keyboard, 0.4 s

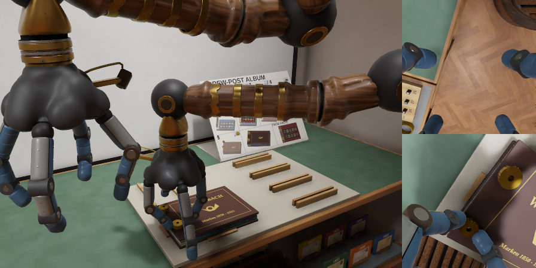R -62 446 663, 0 100 0, 95 0 31, 19, tips 0 -19 178, 129 0 171, 0 20 178, -115 0 177. L -187 237 426, 1 100 0, 100 -1 7, 114, tips 0 67 179, 66 0 179, 0 -66 179, -66 0 179. Base. Camera 506, -1 34 94, 100 2 0

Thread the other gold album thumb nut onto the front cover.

R> r10 w1 e5 z8 thumb 0 -5 0 middle 0 5 1 ring -2 0 -1
